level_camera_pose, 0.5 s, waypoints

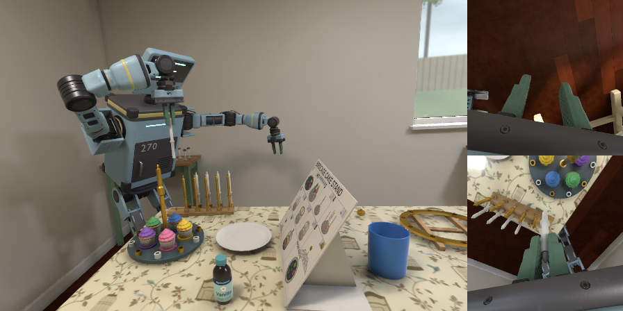R -250 40 970, -1 100 1, -83 0 -56, 10. L 283 318 1663, 12 99 2, 78 -8 -62, 40. Base. Camera 470, -1 19 98, 100 6 0
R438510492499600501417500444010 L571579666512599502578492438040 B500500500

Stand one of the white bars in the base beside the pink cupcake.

R434502445498600501417499444000
